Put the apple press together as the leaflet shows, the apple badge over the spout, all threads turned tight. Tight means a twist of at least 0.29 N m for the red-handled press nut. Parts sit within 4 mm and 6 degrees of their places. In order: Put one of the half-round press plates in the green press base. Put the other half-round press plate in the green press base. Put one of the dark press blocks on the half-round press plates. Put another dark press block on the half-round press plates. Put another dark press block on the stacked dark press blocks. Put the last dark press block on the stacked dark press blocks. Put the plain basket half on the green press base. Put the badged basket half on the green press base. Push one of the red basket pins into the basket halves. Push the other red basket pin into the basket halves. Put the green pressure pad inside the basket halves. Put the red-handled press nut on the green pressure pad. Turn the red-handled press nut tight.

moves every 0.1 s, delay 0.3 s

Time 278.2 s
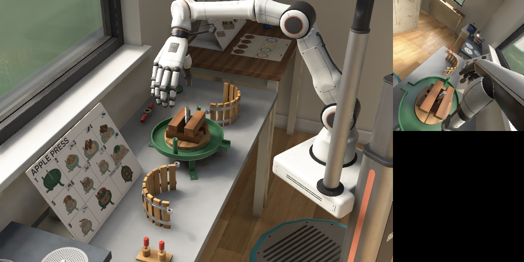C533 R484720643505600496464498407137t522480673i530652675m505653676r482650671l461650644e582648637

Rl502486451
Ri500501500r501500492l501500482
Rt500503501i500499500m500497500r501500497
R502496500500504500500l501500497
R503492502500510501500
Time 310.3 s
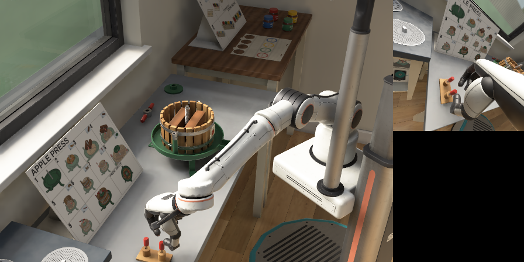C533 R476765507500600500439500579014t524542655i525591657m509562605r486557594l470555585e570684559

R501509502
R500503501500500500500
hold
hold
R501499501t500504500i500497500
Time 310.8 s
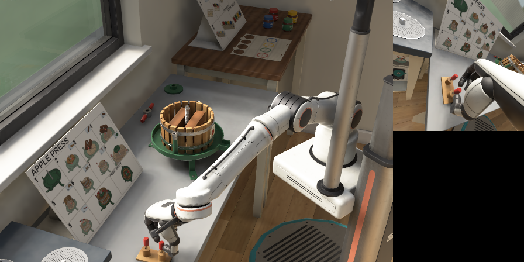C533 R475773508500600501440500580014t524542655i525591657m509562605r486557594l470555585e569687558

R501499501t500506500i500495500
hold
Ri500495500
Rt500502500i501495500
Ri501495500
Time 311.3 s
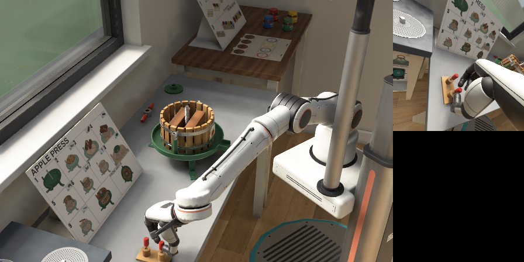C533 R475773508500600501440499580008t524546655i525588657m509562605r486557594l470555585e568688558

Rt500502500i501494500
Rt500499499i500499499
Rt500501498i500498498m500500499r500500499l501500499
Rt501504497i501496497m500500496r500500496l501500496
Rt501505498m500500495
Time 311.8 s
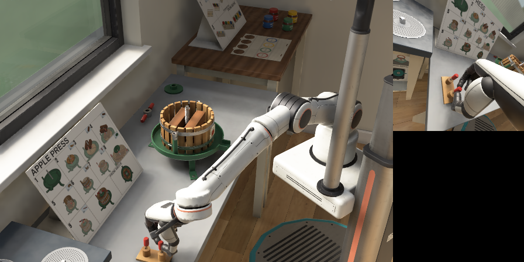C533 R475773508500600501440499580002t524549655i526582658m509562605r486557594l470555585e568688558

Rm500500495r500500496l501501496
R501498501t500505499i500496499m500500495r500500496l501501496
R501492501m500500496r500500496
R500485501m500500496r500501496l500501497
R500477501i501495498m500500496r500501496l500501497
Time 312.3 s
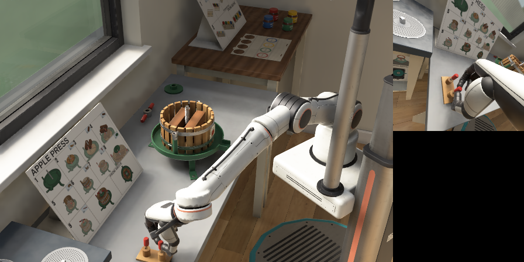C533 R475773508500600501440499580002t525549654i526582656m509562599r486557589l470556580e568688558

R500473501
R501477501t501505498m500500496r500501496l500501497
R501485501
R501492501m500501497r500501497l500501497
Rm500502498r499502498l500501498
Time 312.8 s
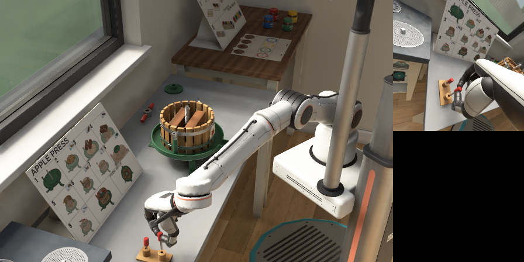C533 R475763508500600501440499580001t524549654i526582657m509562593r486558584l470558576e569685559

hold
hold
R500499502r500502499
hold
R499499503
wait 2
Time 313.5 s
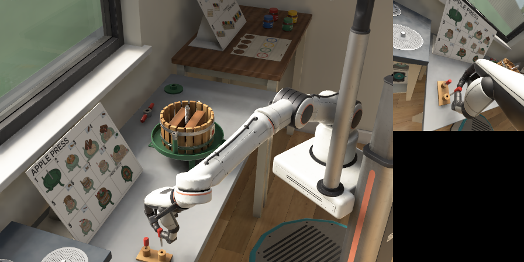C533 R475760508500600501440499580002t524549654i526582657m509564589r486560580l469559572e569684559

hold
R501491505500499501500
R502483511500497501500
R503477521500495500500
R503475531501494500500
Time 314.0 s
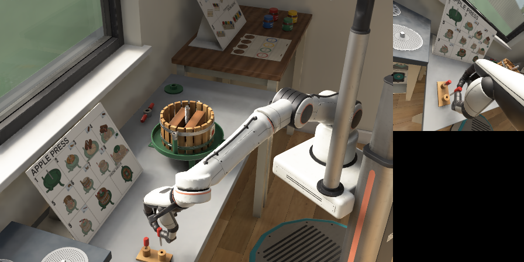C533 R475760508500600501440499580002t524549654i526582657m509564589r486561579l469559572e569684559

R502473542501493501500
R503473550501492501500
R504474555501492501500
R504476555502493500500
R503478555502493500500
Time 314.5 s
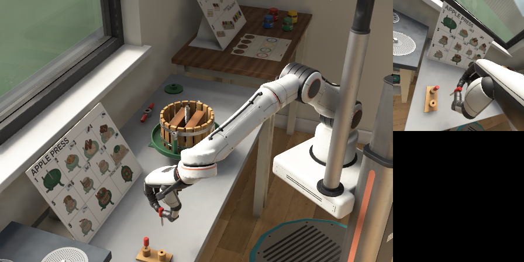C533 R475749521499600502432498574002t524549654i526581656m509564589r486561579l469559572e576666570

R503480556501493501500
R504481557501494501500
R504482556502494501500
R503483557502494501500
R503485557502494501500
